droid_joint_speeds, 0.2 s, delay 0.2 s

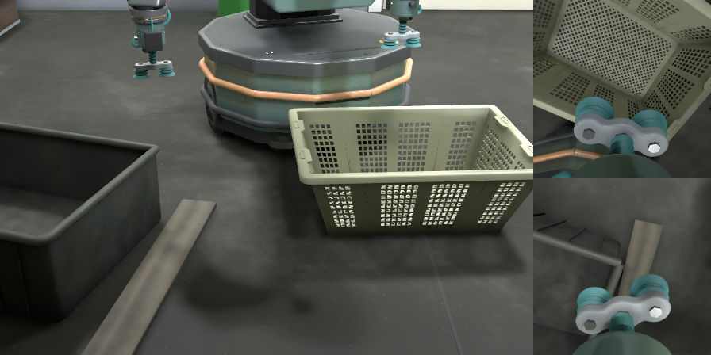R joints 146 15 -29 122 -5 -22 -29, 402 -453 302, 0 0 -100, 3 100 0, 40. L joints 131 -5 45 91 40 -40 8, 525 2 355, 0 0 -100, 0 -100 0, 40. Torso joints 20. Camera 1682 -604 722, -86 25 -45, 28 96 0

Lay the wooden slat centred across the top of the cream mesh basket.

[-0.40, 0.21, 0.38, -0.64, 0.22, -0.23, 1.34, 0.00, 0.12, 0.35, -0.16, 0.38, -0.05, 0.16, -0.14, 0.00, 0.000]
